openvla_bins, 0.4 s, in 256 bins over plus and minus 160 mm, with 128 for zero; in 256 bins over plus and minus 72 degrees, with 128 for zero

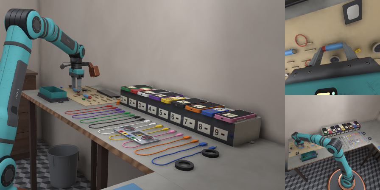R -405 -41 1769, -5 98 19, -62 -18 76, 64. Camera 360, 5 -98 -20

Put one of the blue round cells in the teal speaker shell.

106 105 74 128 128 128 122
